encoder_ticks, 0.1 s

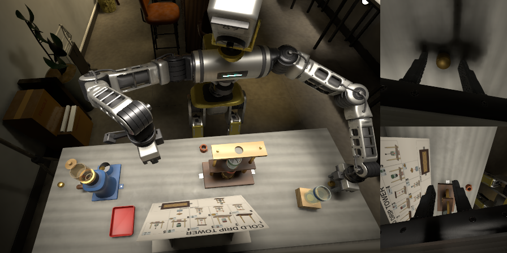R joints 118 62 -90 101 -72 110 -63, 400 -310 1152, 1 0 -100, -97 -26 -1, 32. L joints 70 58 -98 58 -86 63 -106, 474 481 781, 1 0 -100, 96 -28 1, 56. Torso joints 427. Base. Camera 641 -206 1705, -51 3 -86, 10 100 -2
3387,2757,1020,3199,1229,3304,1334,32,2846,2702,932,2708,1074,2764,841,56,427,0,0,2048

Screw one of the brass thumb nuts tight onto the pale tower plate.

3387,2757,1020,3199,1229,3304,1334,32,2840,2698,933,2701,1075,2759,838,56,427,0,0,2048
